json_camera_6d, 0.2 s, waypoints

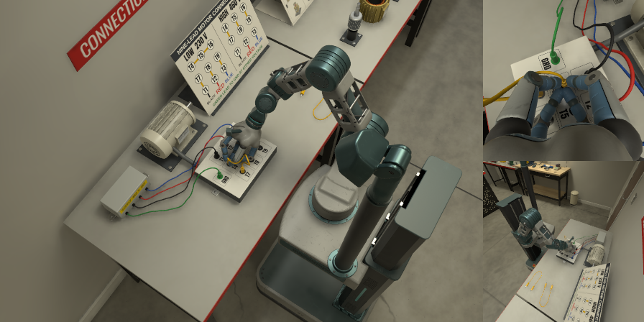R -31 -5 1662, -44 73 53, 9 -56 83, 5, tips 0 -16 156, 20 0 157, 0 8 153, -9 0 153. Base. Camera 1539, -5 -46 -89
{"arm": {"position": [-0.031, -0.005, 1.662], "rotation": [-0.896, -0.405, -0.181, 0.085, -0.557, 0.826], "gripper": 0.005, "thumb": [0.000, -0.016, 0.156], "index": [0.020, 0.000, 0.157], "middle": [0.000, 0.008, 0.153], "ring": [-0.009, 0.000, 0.153]}, "base": [0.000, 0.000, 0.000]}

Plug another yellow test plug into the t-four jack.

{"arm": {"position": [-0.031, -0.005, 1.663], "rotation": [-0.902, -0.397, -0.171, 0.090, -0.559, 0.824], "gripper": 0.000, "thumb": [0.000, -0.005, 0.151], "index": [-0.002, 0.000, 0.145], "middle": [0.000, -0.001, 0.147], "ring": [0.001, 0.000, 0.147]}, "base": [0.000, 0.000, 0.000]}
